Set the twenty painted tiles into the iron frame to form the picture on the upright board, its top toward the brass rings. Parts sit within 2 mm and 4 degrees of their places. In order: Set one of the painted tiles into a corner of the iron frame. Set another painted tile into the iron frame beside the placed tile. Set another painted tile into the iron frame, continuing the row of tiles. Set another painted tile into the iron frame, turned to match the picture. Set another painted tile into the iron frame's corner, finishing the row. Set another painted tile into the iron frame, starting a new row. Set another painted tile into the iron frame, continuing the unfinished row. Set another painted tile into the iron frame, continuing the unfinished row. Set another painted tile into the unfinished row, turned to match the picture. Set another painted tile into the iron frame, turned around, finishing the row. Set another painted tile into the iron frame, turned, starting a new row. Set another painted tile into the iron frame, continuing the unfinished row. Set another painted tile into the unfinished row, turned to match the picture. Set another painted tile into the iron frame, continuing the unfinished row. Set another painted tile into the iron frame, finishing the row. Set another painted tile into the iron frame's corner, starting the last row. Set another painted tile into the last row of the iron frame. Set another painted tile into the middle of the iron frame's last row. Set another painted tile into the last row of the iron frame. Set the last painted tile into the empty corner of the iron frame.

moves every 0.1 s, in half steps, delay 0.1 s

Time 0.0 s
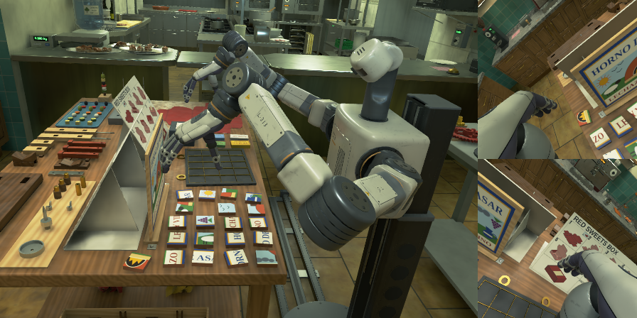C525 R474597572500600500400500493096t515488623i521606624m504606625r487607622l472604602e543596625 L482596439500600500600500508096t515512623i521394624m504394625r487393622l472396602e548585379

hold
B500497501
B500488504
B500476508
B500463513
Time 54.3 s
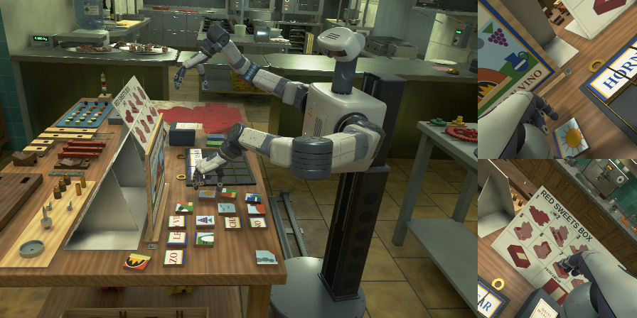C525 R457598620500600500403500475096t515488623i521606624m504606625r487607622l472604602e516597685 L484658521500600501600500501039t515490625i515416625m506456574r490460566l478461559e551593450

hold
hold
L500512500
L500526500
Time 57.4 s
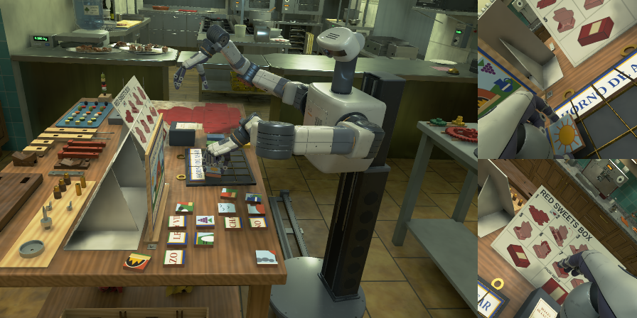C525 R457598620500600500403500475096t515488623i521606624m504606625r487607622l472604602e516597685 L487656551485599498598516516032t515486624i515422625m506455563r490458557l478458551e530593475

hold
Lt501485498i502514498r500499499
L502504501
L502514501t501486498i501513498
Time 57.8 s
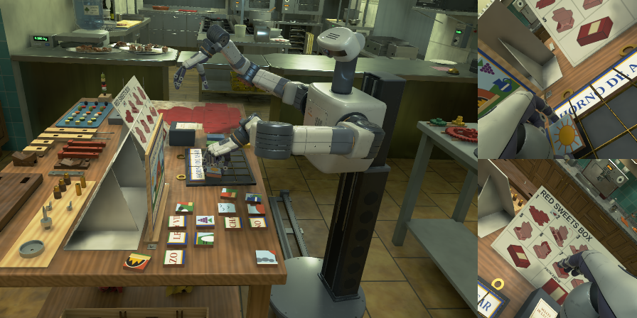C525 R457598620500600500403500475096t515488623i521606624m504606625r487607622l472604602e516597685 L487656551484599497597516516032t515486624i515422625m507455563r490457556l478458551e530593476

L500520500t501485498i501514498
L500520500t501484498e497508501
L500516500e497506501
L500512500e499502504
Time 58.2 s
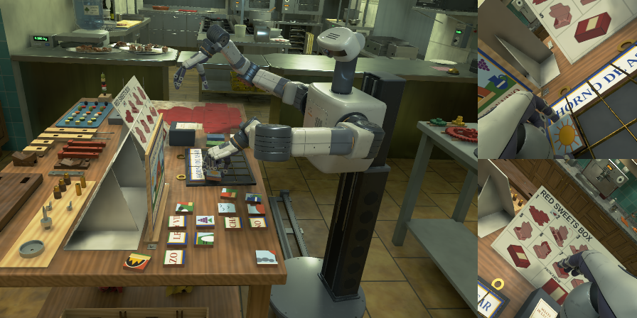C525 R457598620500600500403500475096t515488623i521606624m504606625r487607622l472604602e516597685 L487660551484599497597516516032t515486624i515422625m507455563r490457556l478458551e530595476

hold
L500502500
Lt501485498
hold
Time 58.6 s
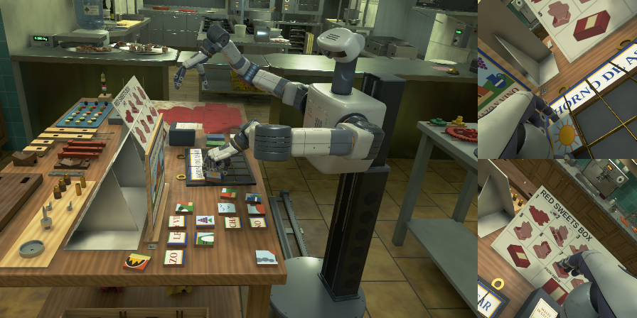C525 R457598620500600500403500475096t515488623i521606624m504606625r487607622l472604602e516597685 L487661551484599497597516516032t515486624i515422625m507455563r490457556l478458551e529595476

hold
Lt500493499i500507499
Lt500500501i500501500
Lt500502500i500498500
Lt500504500i500496500
Lt500505499i500494500m500501503r500501502l500501501
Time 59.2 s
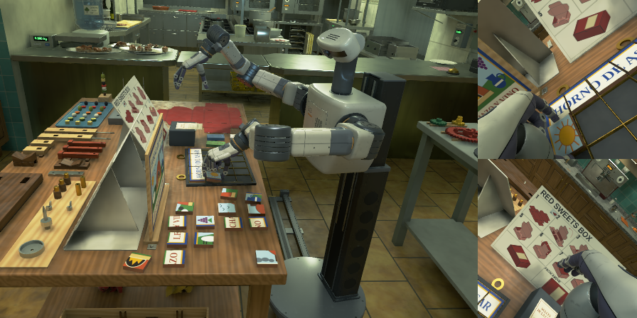C525 R457598620500600500403500475096t515488623i521606624m504606625r487607622l472604602e516597685 L487661551484599497597516516035t515488625i515421625m507455563r490457556l478458551e529595476

Lt500503500i500495500m500501507r500503503l500502504
Li500497500m500502507r500502506l500501503
Lm500501507r500501504l501501505
L500494500m500500505l500500503
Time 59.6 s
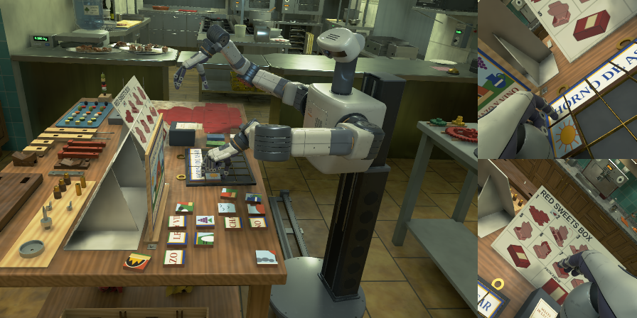C525 R457598620500600500403500475096t515488623i521606624m504606625r487607622l472604602e516597685 L487661551484599497597516516041t515492624i515415625m507457569r490460560l478460554e529595476

L500484500r500499504l500500503
L502472492m500499502l500500502
L506462481
L511460459501500496500r500500502
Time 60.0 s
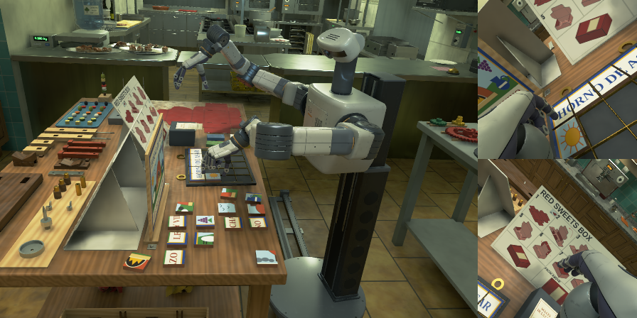C525 R457598620500600500403500475096t515488623i521606624m504606625r487607622l472604602e516597685 L487657550484599497597516516041t515492625i515415625m506456574r490459564l478460558e530594476

L518468434502502492500r500501501l501500501e548476433
L525478413503502490500e566480416
L528488402501502490500l500501501e579490407
L530498396501504490500e588504412
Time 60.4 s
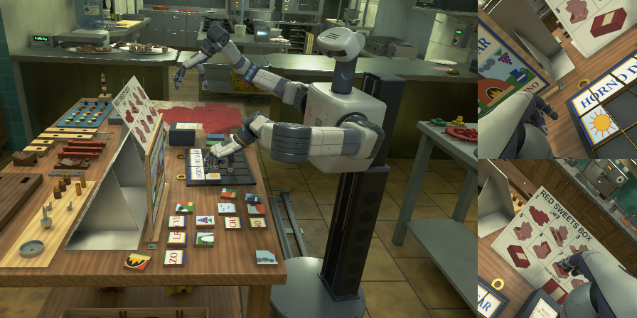C525 R457598620500600500403500475096t515488623i521606624m504606625r487607622l472604602e516597685 L491651536489599499598511515041t515492625i515415625m506456574r490460566l479460559e539589463

L528504396501504490500e596508415
L529512394501502490500e602510421
L531518394501502490500
L526526410500502492500
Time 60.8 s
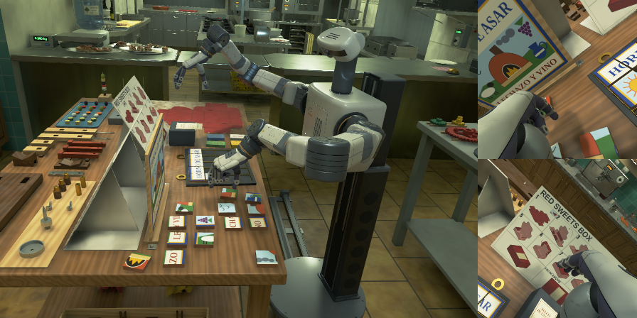C525 R457598620500600500403500475096t515488623i521606624m504606625r487607622l472604602e516597685 L498653514496600500599504513041t515492625i515415625m506456574r490460566l478461560e559590445

L518532434500502494500
L509526463
hold
L501504498
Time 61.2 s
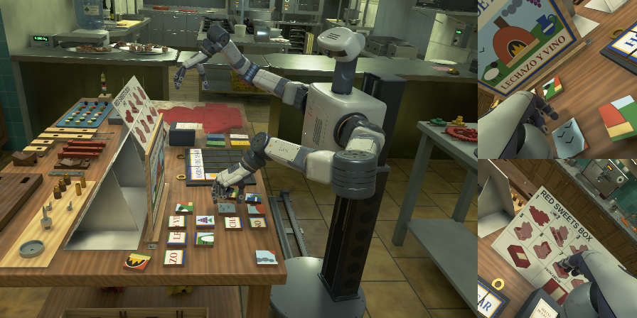C525 R457598620500600500403500475096t515488623i521606624m504606625r487607622l472604602e516597685 L501658502500600500599500512041t515492625i515415625m506456574r490460566l478461560e573595437

hold
hold
L500512500
L498524499
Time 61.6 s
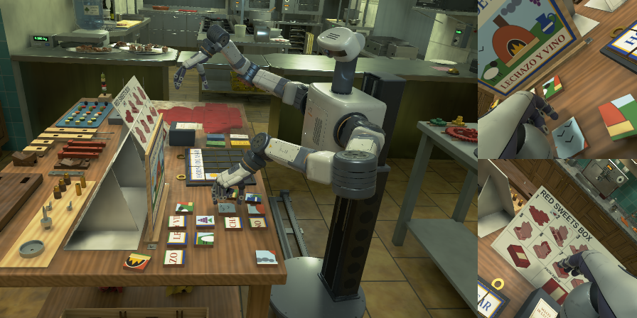C525 R457598620500600500403500475096t515488623i521606624m504606625r487607622l472604602e516597685 L501658502500600500599500512041t515492625i515415625m506456574r490460566l478461560e573595437

L498530499
L500524500
hold
L500504500
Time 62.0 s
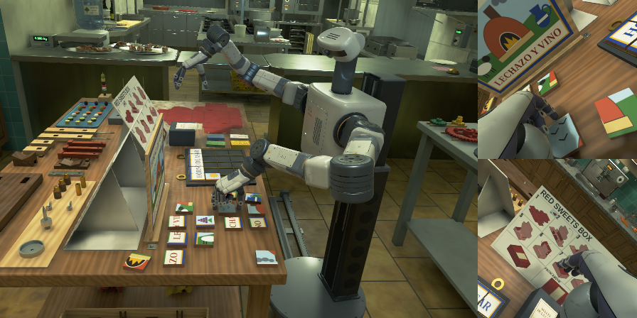C525 R457598620500600500403500475096t515488623i521606624m504606625r487607622l472604602e516597685 L501664502500600500599500512041t515492625i515415625m506456574r490460566l478461560e573598437

hold
hold
Lt500496500i500505500
hold
Lt500496500i500505500
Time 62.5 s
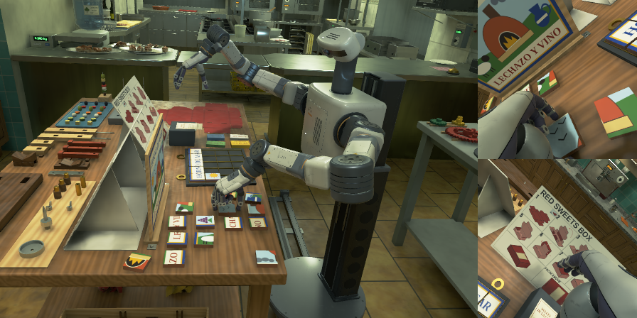C525 R457598620500600500403500475096t515488623i521606624m504606625r487607622l472604602e516597685 L501664502500600500599500512038t515490625i515418625m506456574r490460566l478461560e572598437

Lt500497500i500504500
Lt500497500i500504500
Lt500497500i500500499
Lt501488498i501513498m500500499r500500499l501500499
Lt502473495i503527494m500500497r500500497l501500497
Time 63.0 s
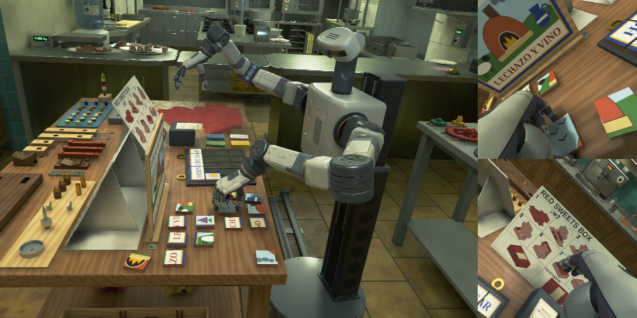C525 R457598620500600500403500475096t515488623i521606624m504606625r487607622l472604602e516597685 L501664502500600500599500512034t515487625i515420625m506456574r490460566l478461560e572598437

L500498500t503464490i505537489
L500488500t502468492i504533491m500500497r500500497e503486499
L499474502t502469493i502530492m500500497r500500497l501499497
L496458513t503474495i501526494m500500497
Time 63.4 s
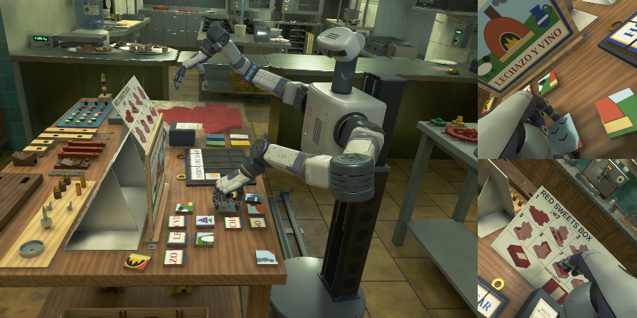C525 R457598620500600500403500475096t515488623i521606624m504606625r487607622l472604602e516597685 L501662502500600500599500512031t514485624i517423625m507456570r490460562l479461557e573597437

L493450529499498502500t503479496i502522496m500500497r500500497
L485450556501498504500t502484498i502516498m500500497r500500497l500500498
L479462581500498506500t501488499i500512499m500500497l500500498e423472545
L473478601498498508500t500492499i500509499m500500497r499499498l500500498e401474563
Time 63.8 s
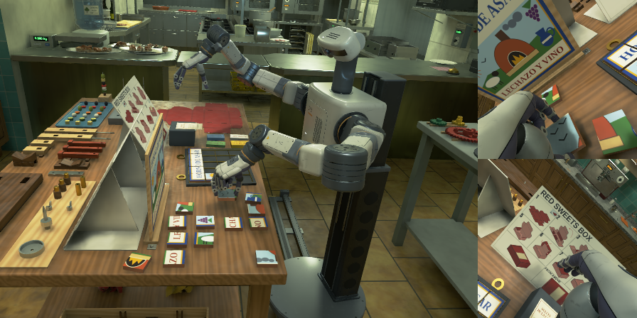C525 R458598620500600500403500475096t515488623i521606624m504606625r487607622l472604602e516596685 L499653510497600500599502513032t516486624i515422625m507456567r491460559l479460553e568593440

L471490608498498508500t500493499i501508499l500499499e394482578
L472496611500498508500t500493499i501507499m500499499r499498499e400488586
L471500613500498508500t500491499i501509499l500499500e404496592
L473502613500498508500t500486498i501513498e412498601
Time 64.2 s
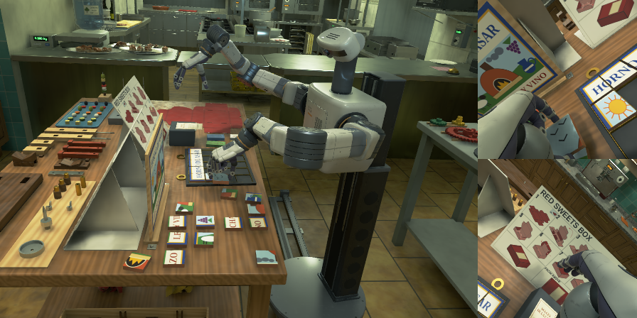C525 R457598620500600500403500475096t515488623i521606624m504606625r487607622l472604602e516597685 L493651532492600499599508514033t515487624i515422625m507456564r490459557l479459552e547588455

L471506613500498508500t501482497i502517497m500500499r500499499l500499499e421504605
L472514611500498508500e431512608
L473518607500498508500t501483498e441514607
L481520582t501484498i502516497r500499499
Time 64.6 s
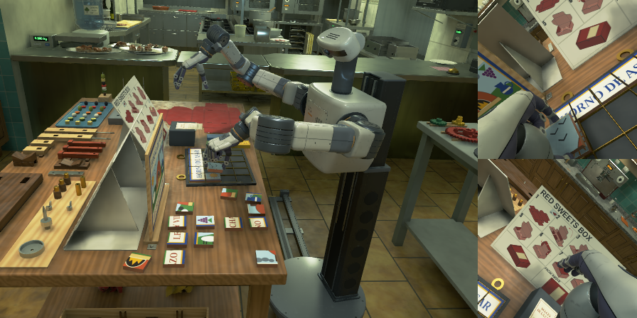C525 R457598620500600500403500475096t515488623i521606624m504606625r487607622l472604602e516597685 L487653556486599498598514516032t515486624i515422625m507455563r490458557l478458551e530589477

L488522553499500504500t501485498
L493514523t500486499i501514498
hold
Lt501486498
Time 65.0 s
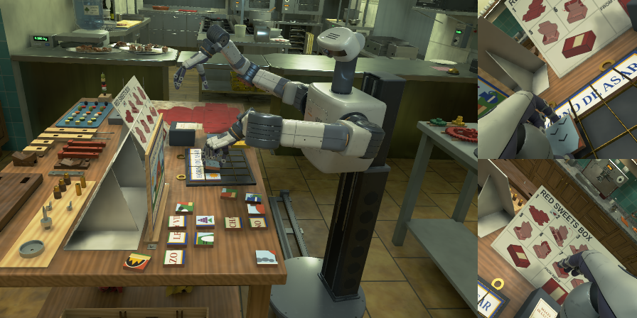C525 R457598620500600500403500475096t515488623i521606624m504606625r487607622l472604602e516597685 L484656565484599497597516516032t515487624i515423625m507455563r490457556l478458551e524592490

hold
L500500500502500501500
L500508500
L500516500
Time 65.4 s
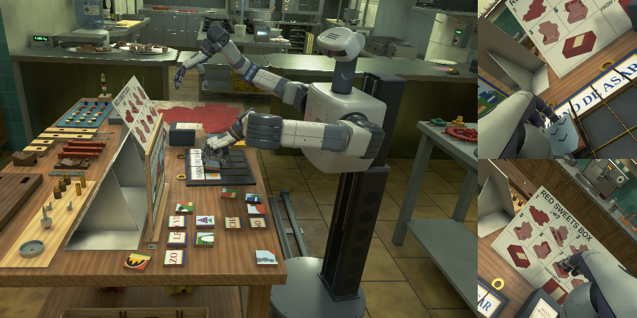C525 R457598620500600500403500475096t515488623i521606624m504606625r487607622l472604602e516597685 L484656565484599498597516516032t515486624i515423625m507455563r490457556l478458551e524592490

L500520500
L500518500
L502516501
L502510501
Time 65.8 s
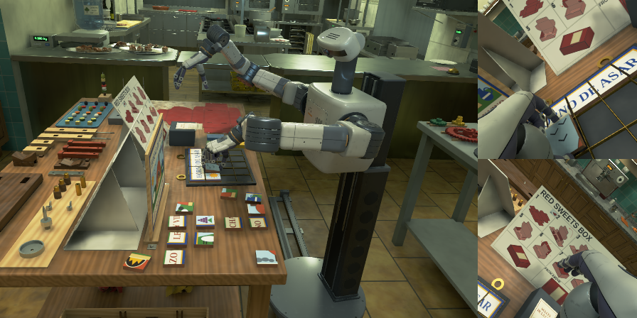C525 R457598620500600500403500475096t515488623i521606624m504606625r487607622l472604602e516597685 L484660565484599498597516516032t515486624i515423625m507455563r490457556l478458551e524595490

L500504500
hold
hold
Lt500493499i501507499
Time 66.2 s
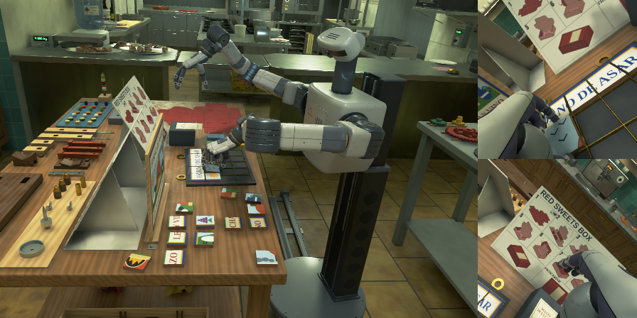C525 R457598620500600500403500475096t515488623i521606624m504606625r487607622l472604602e516597685 L484661565484599498597516516032t515486624i515423625m507455563r490457556l478458551e524596490

Lt499500500i500501500
Lt500502500i500498500
Lt500504500i500496500
Li500496500
Lt500502500i500496500m500500501r500501501l500500501
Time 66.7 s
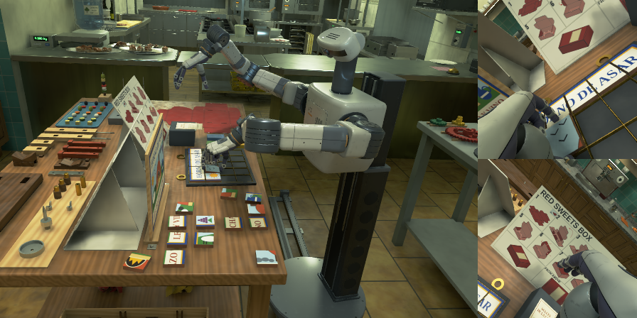C525 R457598620500600500403500475096t515488623i521606624m504606625r487607622l472604602e516597685 L484661565484599498597516516036t515489624i515420625m507455563r490457556l478458551e524596490

Lm500501505r500502503l501502503
Lt500499500i500499500m500500506r500501503l501502505
L500494500m500500506r500502506l500501503
L500484500m500500506r500500504l500501502
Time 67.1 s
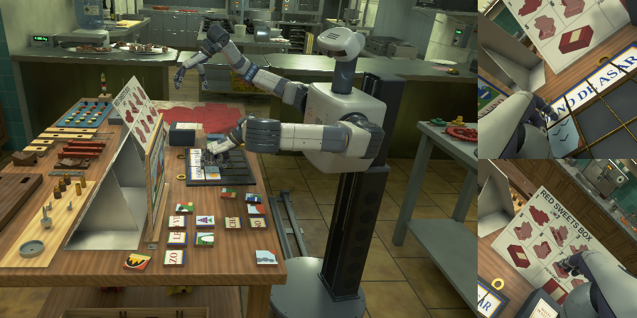C525 R457598620500600500403500475096t515488623i521606624m504606625r487607622l472604602e516597685 L484661565484599498597516516039t515491624i515417625m507456567r490459559l479460554e524596490

L504470495500504500500m500501505r500500503l500500502
L509462486501514498500r500500502e516470467
L520462469501528498500r500500502e531470434
L532468449501544496500r500500502l500500502e552474401
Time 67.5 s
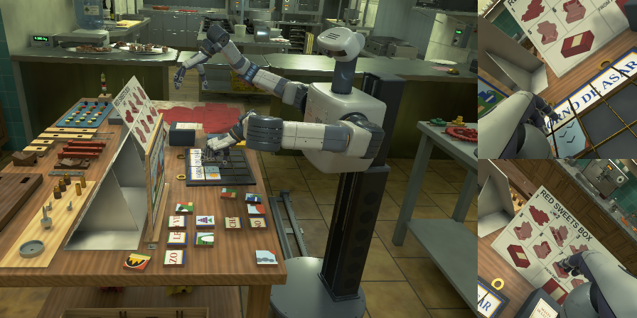C525 R457598620500600500403500475096t515488623i521606624m504606625r487607622l472604602e516597685 L485656564484599499598516512038t515490624i515417625m507457574r490459563l478460557e525592487

L542478431500556494500r500500502e573484374
L547488422500560494500e590490371
L551496417498560493500r500501501l501500501e603494379
L553500418498560493500e611494392
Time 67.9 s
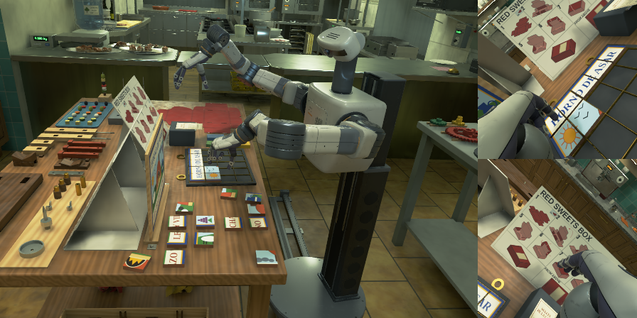C525 R457598620500600500403500475096t515488623i521606624m504606625r487607622l472604602e516596685 L493651552488599503597512477038t515490624i515417625m507457574r490459565l478460558e539588464

L552500422497560495500e612492409
L549500423497558495500e605488430
L549500423497556495500e601484445
L545500428497554495500
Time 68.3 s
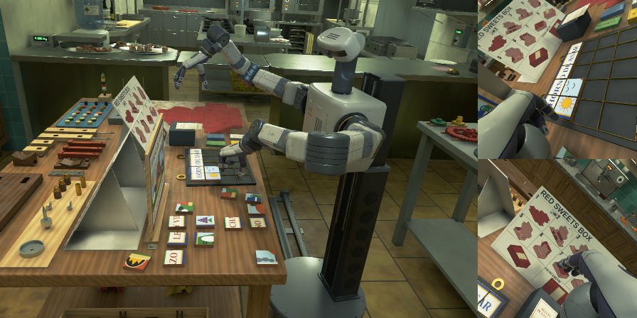C525 R457598620500600500403500475096t515488623i521606624m504606625r487607622l472604602e516597685 L504651535493600505579508439038t515490624i515417625m507457574r490460566l479460559e561587445

L542502431497552495500
L543506428495554494500
L550510421495558496500
L552516420495560496500
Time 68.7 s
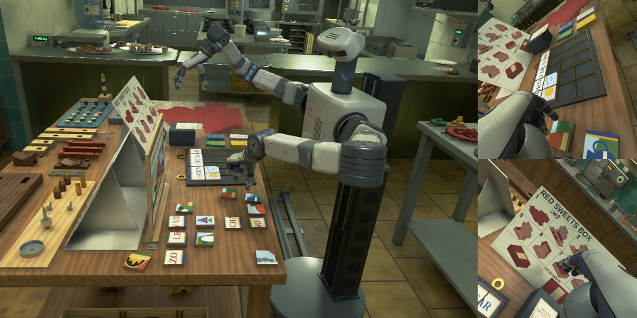C525 R457598620500600500403500475096t515488623i521606624m504606625r487607622l472604602e516597685 L512651523497600504555505416038t515490624i515417625m507457574r490460566l479460559e578589436

L551522424495558496500
L539528441495546496500
L526532462497532497500
L512522481497516497500
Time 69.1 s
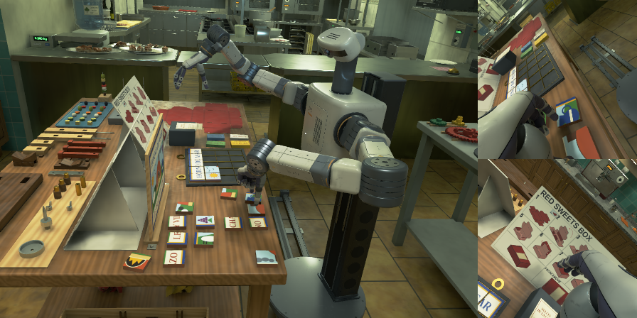C525 R458598620500600500403500475096t515488623i521606624m504606625r487607622l472604602e516597685 L523655506499600502514502401038t515490624i515417625m507457574r490460566l479460559e589597432

hold
hold
hold
L502514501
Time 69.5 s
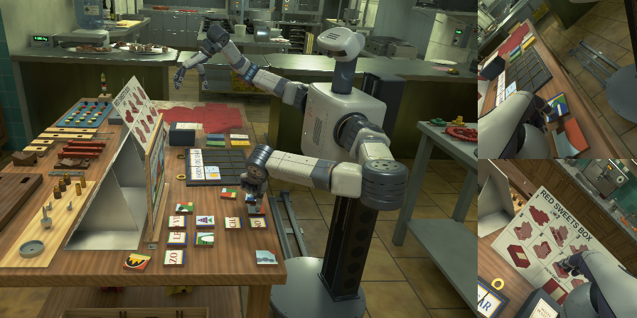C525 R457598620500600500403500475096t515488623i521606624m504606625r487607622l472604602e516597685 L525658503500600500507500400038t515490624i515417625m507457574r490460566l479460559e589598432

L502526501500502500500
L502530501
L498524499
L500514500
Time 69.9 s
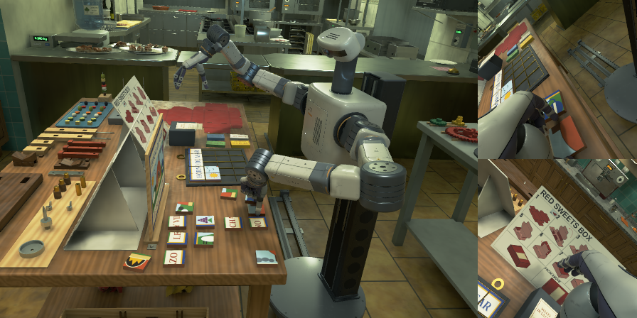C525 R457598620500600500403500475096t515488623i521606624m504606625r487607622l472604602e516597685 L525662503500600500507500400038t515490624i515417625m507457574r490460566l479460559e588599432

hold
hold
hold
Lt500495500i500505500
hold
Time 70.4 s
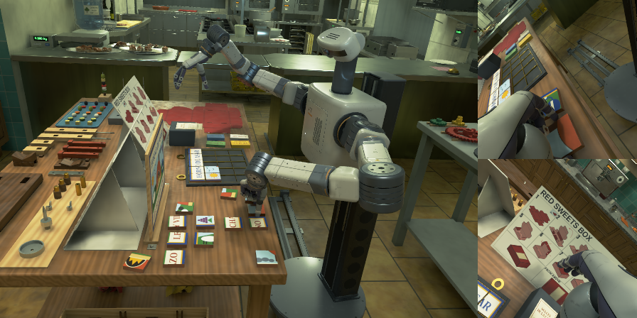C525 R457598620500600500403500475096t515488623i521606624m504606625r487607622l472604602e516597685 L525664503500600500507500400038t515490624i515417625m507457574r490460566l479460559e588600432

Lt500495500i500505500
Lt501495500i501506500
Lt501480497i502520496m500500498r500499498l500500498
Lt503467492i504533491m500500497r500500497
L500494500t503465491i504534490m500500497l501500497
